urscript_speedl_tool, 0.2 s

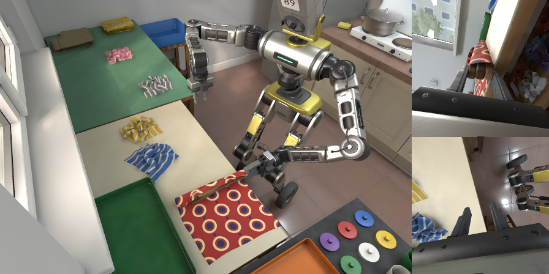R -23 777 1003, 0 100 0, 87 0 49, 40. L 171 893 658, -87 0 -49, 0 100 1, 47. Base. Camera 919, 0 72 70, 100 0 0

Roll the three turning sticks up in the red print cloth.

speedl(in_tool([0.000, 0.000, 0.000, 0.00, 0.00, 0.00]), a=5) # right
rq_move(162) # right
speedl(in_tool([-0.019, -0.006, 0.001, 0.01, 0.00, -0.71]), a=5) # left
rq_move(238) # left
set_base([0.000, 0.000, 0.00])
